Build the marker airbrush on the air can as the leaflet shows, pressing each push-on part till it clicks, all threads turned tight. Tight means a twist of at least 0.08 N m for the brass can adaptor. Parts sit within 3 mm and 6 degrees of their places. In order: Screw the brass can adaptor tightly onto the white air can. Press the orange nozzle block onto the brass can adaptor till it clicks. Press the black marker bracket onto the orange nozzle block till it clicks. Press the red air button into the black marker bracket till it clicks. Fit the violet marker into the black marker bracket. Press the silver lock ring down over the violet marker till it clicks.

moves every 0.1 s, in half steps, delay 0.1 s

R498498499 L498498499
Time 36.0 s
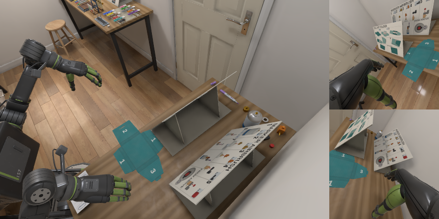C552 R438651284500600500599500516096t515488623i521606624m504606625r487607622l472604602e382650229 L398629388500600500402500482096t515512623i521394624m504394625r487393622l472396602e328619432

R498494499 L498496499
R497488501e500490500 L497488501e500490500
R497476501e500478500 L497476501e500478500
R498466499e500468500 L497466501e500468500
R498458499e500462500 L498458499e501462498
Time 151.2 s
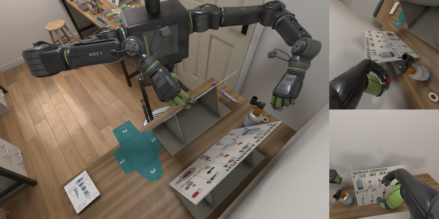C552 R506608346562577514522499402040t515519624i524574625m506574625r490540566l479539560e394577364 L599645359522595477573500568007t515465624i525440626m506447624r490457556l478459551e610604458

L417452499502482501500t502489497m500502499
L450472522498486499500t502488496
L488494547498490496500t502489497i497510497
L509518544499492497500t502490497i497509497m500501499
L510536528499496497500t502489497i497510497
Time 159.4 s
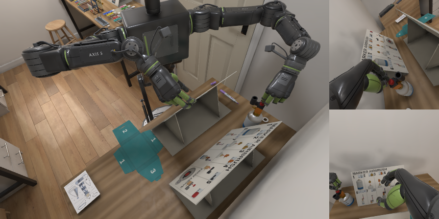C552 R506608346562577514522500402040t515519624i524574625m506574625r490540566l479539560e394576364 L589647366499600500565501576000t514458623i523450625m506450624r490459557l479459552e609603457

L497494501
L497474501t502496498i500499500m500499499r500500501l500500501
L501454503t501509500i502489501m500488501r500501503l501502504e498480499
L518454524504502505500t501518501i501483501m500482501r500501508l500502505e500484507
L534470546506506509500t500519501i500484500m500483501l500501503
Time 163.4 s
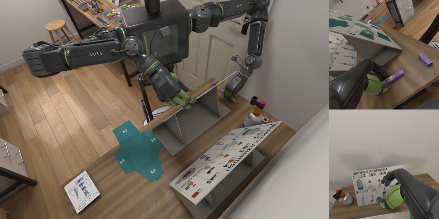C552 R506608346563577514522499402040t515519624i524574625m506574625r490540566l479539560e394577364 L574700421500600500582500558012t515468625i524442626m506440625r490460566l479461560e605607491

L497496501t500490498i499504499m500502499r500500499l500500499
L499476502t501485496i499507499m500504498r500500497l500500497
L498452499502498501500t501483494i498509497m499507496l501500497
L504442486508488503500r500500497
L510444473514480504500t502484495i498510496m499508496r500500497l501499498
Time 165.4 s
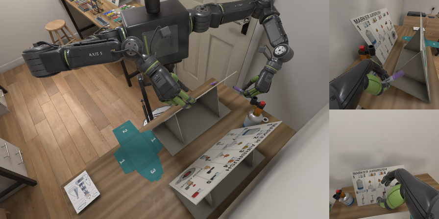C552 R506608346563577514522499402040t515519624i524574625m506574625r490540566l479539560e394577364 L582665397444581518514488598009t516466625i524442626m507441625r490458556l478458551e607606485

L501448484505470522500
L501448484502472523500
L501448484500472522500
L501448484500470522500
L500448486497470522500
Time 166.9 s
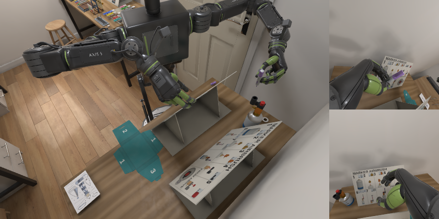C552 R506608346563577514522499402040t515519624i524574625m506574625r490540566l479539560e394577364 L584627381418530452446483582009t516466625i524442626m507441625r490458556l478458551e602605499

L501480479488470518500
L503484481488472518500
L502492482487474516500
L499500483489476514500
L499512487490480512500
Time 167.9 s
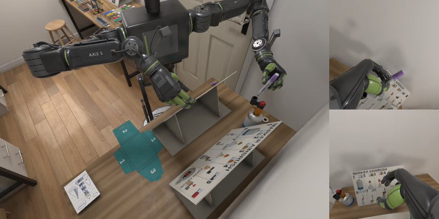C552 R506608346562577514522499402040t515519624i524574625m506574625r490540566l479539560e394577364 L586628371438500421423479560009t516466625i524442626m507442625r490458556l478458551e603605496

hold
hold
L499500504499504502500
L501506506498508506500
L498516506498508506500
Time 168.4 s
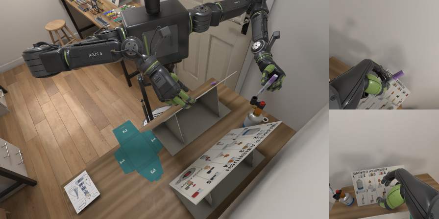C552 R506608346563577514522499402040t515519624i524574625m506574625r490540566l479539560e394577364 L586629372437499423425478562009t516466625i524442626m507442625r490458556l478458551e603606496

L496522509498506506500
L492524509
L491524506
L492520505
L495514504500502500500
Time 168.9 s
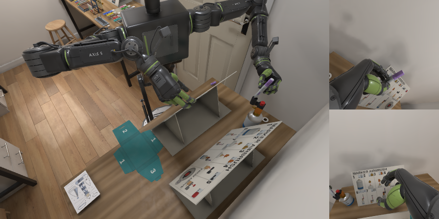C552 R506608346563577514522499402040t515519624i524574625m506574625r490540566l479539560e394577364 L585636373434496425428476565009t516466625i524442626m507442625r490458556l478458551e603608495

L496506502
hold
hold
L496498502499496497500
L496498502501492498500t503483494i499508497r500499500
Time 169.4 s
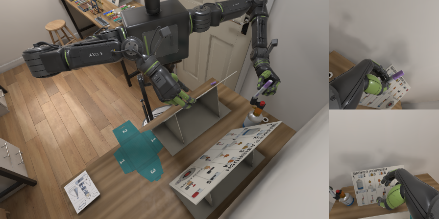C552 R506608346562577514522500402040t515519624i524574625m506574625r490540566l479539560e394577364 L585637373434496425428476565009t516466625i524442626m507442625r490458556l478458551e604608495

L496498502500492500500
L496498502500494500500
L494498501501494498500
hold
L496498502501498498500
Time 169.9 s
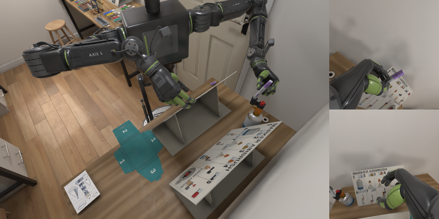C552 R506608346563577514522499402040t515519624i524574625m506574625r490540566l479539560e394577364 L585637373439497421424476560009t516466625i525442626m507441625r490457556l478458551e604607495

hold
hold
hold
L496498502498498499500
L496500502
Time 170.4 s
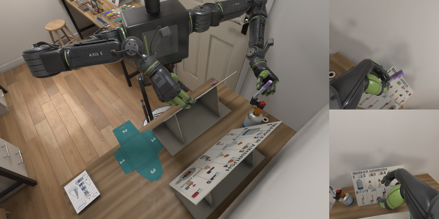C552 R506608346562577514522500402040t515519624i524574625m506574625r490540566l479539560e394577364 L585637374439497421423477559009t516466625i525442626m507441625r490457556l478458551e604607495

L497502501498498499500
hold
L500498500
L500498500
L496498502498500496500
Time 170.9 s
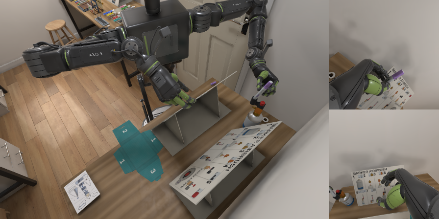C552 R506608346562577514522500402040t515519624i524574625m506574625r490540566l479539560e394577364 L585638373440497420422478559009t517466625i525442626m507442625r490457556l478458551e604607494

L493500503495500492500
L491500506490500489500
L490498508487500484500
L488498507488500482500
L488498507490500486500
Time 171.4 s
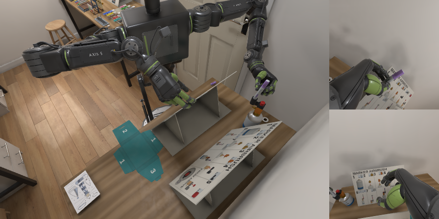C552 R506608346562577514522500402040t515519624i524574625m506574625r490540566l479539560e394577364 L584639374440497420421490560009t517466625i525442626m507442625r490457556l478458551e604608493

L494498506493500493500
hold
hold
hold
L494500501499498497500
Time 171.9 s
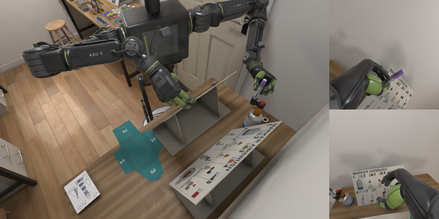C552 R506608346562577514522500402040t515519624i524574625m506574625r490540566l479539560e394577364 L583639375440497420420496560009t517466625i525442626m507442625r490457556l478458551e605608492

L494504501499496494500
L496508502
L496512502499500497500
L496516502
L496518502
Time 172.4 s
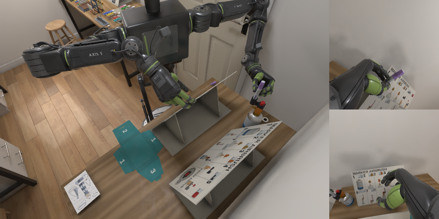C552 R506608346563577514522499402040t515519624i524574625m506574625r490540566l479539560e394577364 L583642375441498419419499559009t517466625i525442626m507442625r490457556l478458551e605608491

L497518501
L497514501t501488496i498507498m499505497
L497506501t500496499i499502499m500502499
L496500502t500501500i500499500m500499500
Lt500503500i500497500m500497500
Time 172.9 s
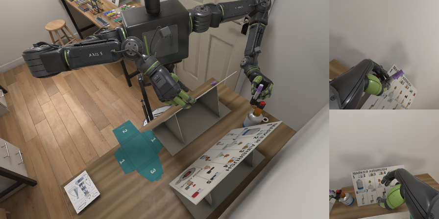C552 R506608346562577514522500402040t515519624i524574625m506574625r490540566l479539560e394577364 L583646375441498419419499559011t516467625i524442626m506441625r490457556l478458551e606608488

Lt500504500i500495500m500495500
Lt499511499i500487499m500487500r500500503l501502503
Lt499508499i500490499m500491500r500501504l500501503
Li500494500r500502507l501502506
Ll500501503
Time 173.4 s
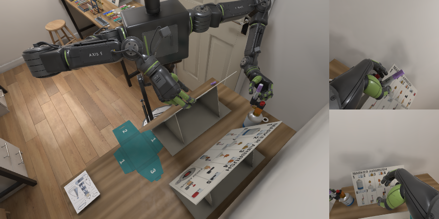C552 R506608346563577514522499402040t515519624i524574625m506574625r490540566l479539560e394577364 L583646375441498419419499559032t515477624i524430625m506430625r490458559l478459553e606608488

Lr500500503l501502503
Lr500500502l501501503
Lt500499500r500500502
L499498502
Li499500500r500501501l500500501
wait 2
L512498522t500508501i500492500m500492501
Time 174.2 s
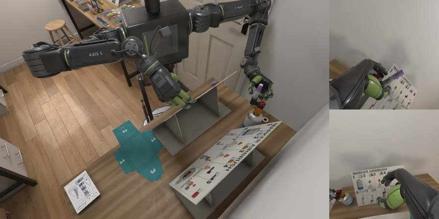C552 R506608346563577514522499402040t515519624i524574625m506574625r490540566l479539560e394577364 L583646375441498419419499559032t515477624i523429625m506430625r490460566l479461559e606608488

L528498542
L537500546506506494500t500507500
L540504538512514489500m500498500
L531510518516518482500
L519514496519520479500
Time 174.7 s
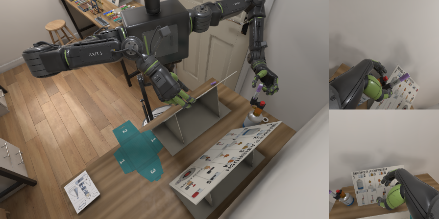C552 R506608346563577514522499402040t515519624i524574625m506574625r490540566l479539560e394577364 L592648384435509425424500566048t515485624i524421625m506422626r490460566l479461559e602606499

L511516483520522477500
L508518484521522475500
L508520488518524476500
L509524494516524475500
L510532499515524474500
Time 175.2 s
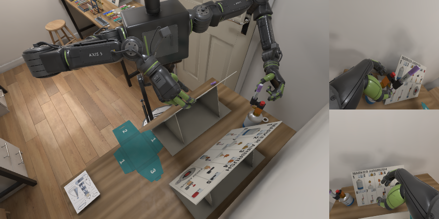C552 R506608346563577514522500402040t515519624i524574625m506574625r490540566l479539560e394577364 L595654381426534442439502579048t515485624i524421625m506422626r490460566l479461559e604604494

L511536505514526475500
L512540510514526475500
L511542512512526474500
L511544512509526472500
L512546515507526474500
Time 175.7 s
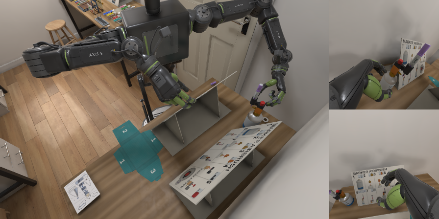C552 R506608346562577514522499402040t515519624i524574625m506574625r490540566l479539560e394577364 L599666384426558466461504592048t515485624i524421625m506422626r490460566l479461559e606606487

L512546518506526473500
L513544516504526472500
L513542513504526472500
L511538512504526472500
L510534507502526471500
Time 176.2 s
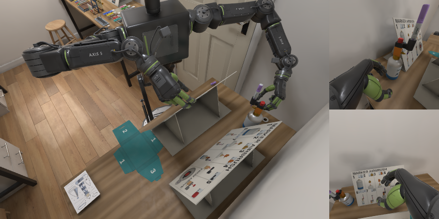C552 R506608346563577514522499402040t515519624i524574625m506574625r490540566l479539560e394577364 L604680389438577486486506599048t515485624i524421625m506422626r490460566l479461559e608610481

L509528501501524472500
L508520498500522471500
L507512493499522468500
L505502484499522468500
L504496479499522468500
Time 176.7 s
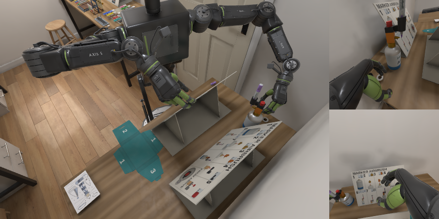C552 R506608346563577514522499402040t515519624i524574625m506574625r490540566l479539560e394577364 L608687388460592499510506599048t515485624i524421625m506422626r490460566l479461559e609613476

L501488472497520467500
L502482468497518467500
L500484467498516470500
L500490471496514473500
L501502477495512478500e503494478
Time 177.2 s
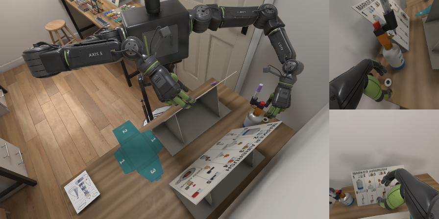C552 R506608346563577514522499402040t515519624i524574625m506574625r490540566l479539560e394577364 L610685380488599502528502596048t515485624i524421625m506422626r490460566l479461559e609613471

L499514483496510483500e500502481
L499520490498506489500e500508486
L497526498499502494500
L498514499
hold
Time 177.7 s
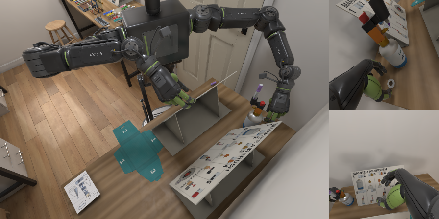C552 R506608346562577514522500402040t515519624i524574625m506574625r490540566l479539560e394577364 L611690376500600500535500594048t515485624i524421625m506422626r490460566l479461559e609614466

hold
hold
L497512501
L499526502
L499530502
L497524501t500494500i500505500m500506500
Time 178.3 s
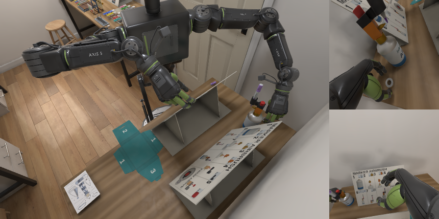C552 R506608346563577514522499402040t515519624i524574625m506574625r490540566l479539560e394577364 L611694376500600500534500594048t515485624i524421625m506422626r490460566l479461559e609615465

L497520501
L497514501i500505500m500506500
L496506502t500496500i500505500m500506500
Lt500496500i500505500m500506500
L499498502i500505500m500506500
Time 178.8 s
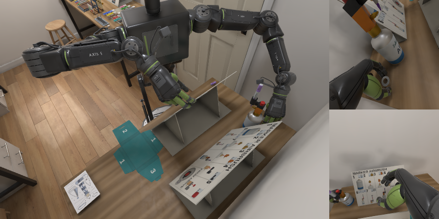C552 R506608346562577514522500402040t515519624i524574625m506574625r490540566l479539560e394577364 L611699376500600500534500594035t515479624i524427626m506429626r490460566l479461559e609617464

Lt499496500i500506500m500506500
Lt499496500i500505500m500506500
Lt500501500i500506500m500501499
Lt500501500i500506500m500500499
Lt500497500i500501500m500503499
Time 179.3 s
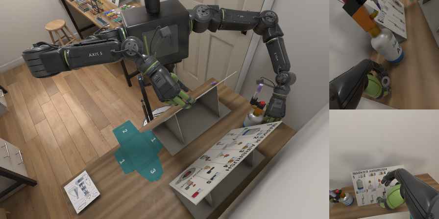C552 R506608346563577514522499402040t515519624i524574625m506574625r490540566l479539560e394577364 L611699376500600500534500594026t515476625i524435626m507435626r490460566l479461559e609617464

L497494501t501489498i500502499m500506499l500499499
L497474501t501485497i499503498m500507498r500500497l501500497
L497448501
L496422499500502500500i499505498m499508497r500500497l501499497
L497406498r500500497l501499497
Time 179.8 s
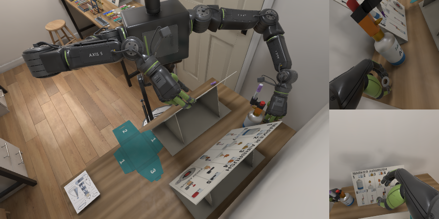C552 R506608346562577514522500402040t515519624i524574625m506574625r490540566l479539560e394577364 L611694376500600500534500594024t515475625i524436625m507436626r490460563l479461557e609615465

L497398493499504497500t501486497i499506499m499509497
L495394492499506497500r500500497l500500498
L494392491499504497500t501484496r500499497l500500498
L494392491498504499500t501483496i499506498m500509496l500500498
L492392490498506499500r500499498l500499498
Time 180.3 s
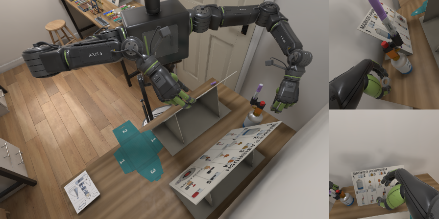C552 R506608346563577514522499402040t515519624i524574625m506574625r490540566l479539560e394577364 L610667374502600499538500593024t515475625i523437626m506436626r490460559l479460553e610609470

L489392491499506497500r500499498
L482394491501508498500
Re503500499 L473396490501510498500e501476472
L457406489501512498500t500483496r499499499l500499499
L437416490503514499500
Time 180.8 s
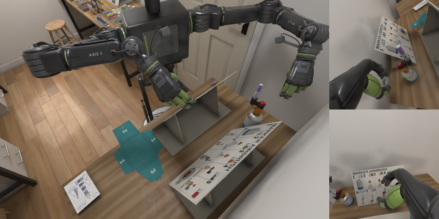C552 R506608346562577514522500402040t515519624i524574625m506574625r490540566l479539560e394577364 L607638371503600498544500590024t515475625i523437625m506436626r490459557l479459551e610604466

L417442492506516502500
L408462495507518504500
L416462500504518505500
L436458506501514503500
L459474512499510502500
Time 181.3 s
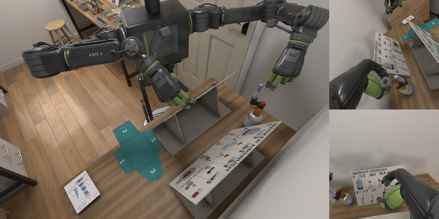C552 R506608346563577514522500402040t515519624i524574625m506574625r490540566l479539560e394577364 L586623369501600502557498582024t515475625i523437625m506436626r490458556l478458551e609600456

L480500513498506503500
L492520509
L497526505
L497516501
L497504501
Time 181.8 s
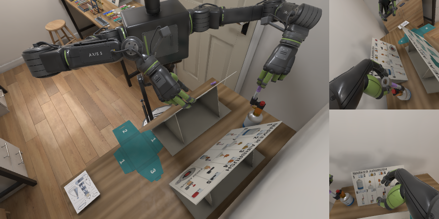C552 R506608346563577514522499402040t515519624i524574625m506574625r490540566l479539560e394577364 L581624371500600501561500579024t515475625i523437625m506436626r490458556l478458551e609601458

hold
hold
L497502508498500496500
L497508512494500494500
L497508512494500494500
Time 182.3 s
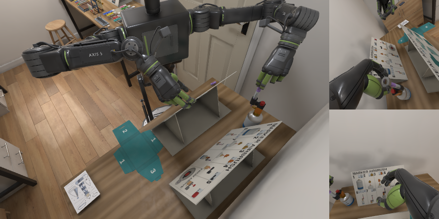C552 R506608346563577514522500402040t515519624i524574625m506574625r490540566l479539560e394577364 L581625372501600499561500579024t515475625i523437625m506436626r490458556l478458551e609601458

L496504509496500495500
L497502505498500496500
hold
hold
hold
L499500502
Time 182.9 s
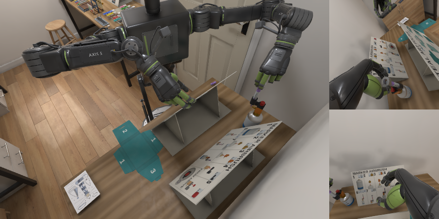C552 R506608346563577514522500402040t515519624i524574625m506574625r490540566l479539560e394577364 L581627373505600497561500579024t515475625i523437625m506436626r490458556l478458551e610601462

L499504502
L499506502
L497506501
Lm499510496r500499500
hold
